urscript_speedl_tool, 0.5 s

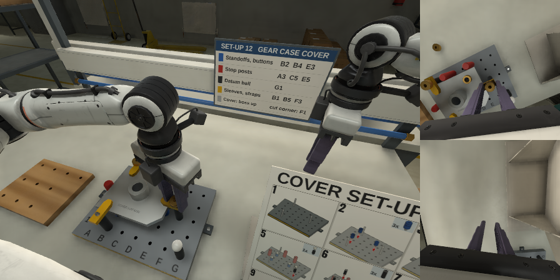R 241 331 286, 0 100 0, -51 0 -86, 27. L -81 392 223, 0 100 0, 82 0 -58, 35. Base. Camera 500, 0 67 74, 100 0 0

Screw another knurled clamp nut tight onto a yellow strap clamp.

speedl(in_tool([0.000, 0.000, 0.000, 0.00, 0.00, 0.00]), a=5) # right
rq_move(201) # right
speedl(in_tool([0.000, 0.000, 0.000, -0.01, -0.01, -2.24]), a=5) # left
rq_move(186) # left
set_base([0.000, 0.000, 0.000])
